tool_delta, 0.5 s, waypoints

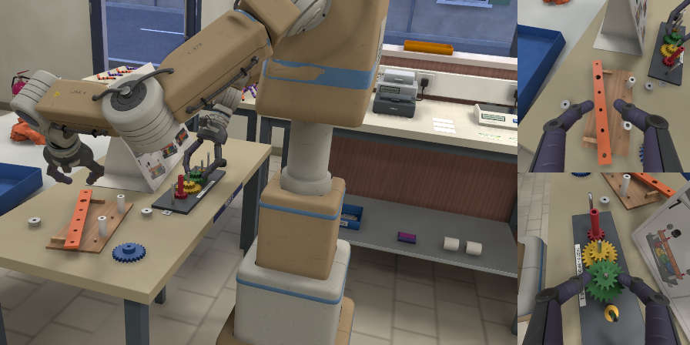R -135 550 1274, -30 78 -54, -87 -1 48, 39, tips 0 -27 146, 0 29 146. L -363 464 988, -9 77 63, 99 0 13, 29, tips 0 23 146, 0 -22 147. Base. Camera 594, 3 39 92, 100 -7 0

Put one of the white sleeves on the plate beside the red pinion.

R506486463500500500501t500500500i500499500 L481521503511500487499t500500500i500500500 B500500500
